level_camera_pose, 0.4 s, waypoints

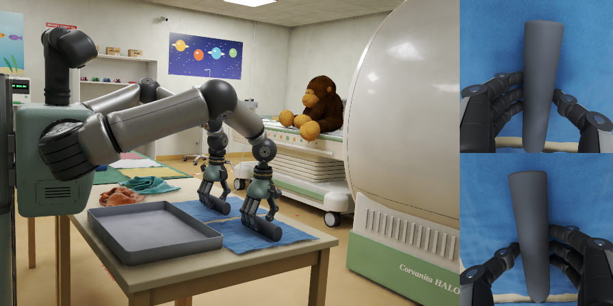R 115 399 1223, 0 100 1, -85 1 -53, 36, tips 0 -29 144, 23 24 145, 0 24 145, -23 24 146. L -37 405 1458, -1 100 0, 85 1 53, 34, tips 0 28 144, 23 -24 146, 0 -24 146, -23 -24 146. Base. Camera 1233, 1 15 99, 100 -5 0
R529600556500600501415501447036t500500500i500500500m500500500r500500500 L491601615499600500585501553034t500500500i500500500m500500500r500500500 B500500500

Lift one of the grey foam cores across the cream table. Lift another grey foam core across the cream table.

R529601556500600500415500447039t500499500i500502500m500502500r500501500 L491601615499600500585501553038t500502500i500499500m500499500r500499500
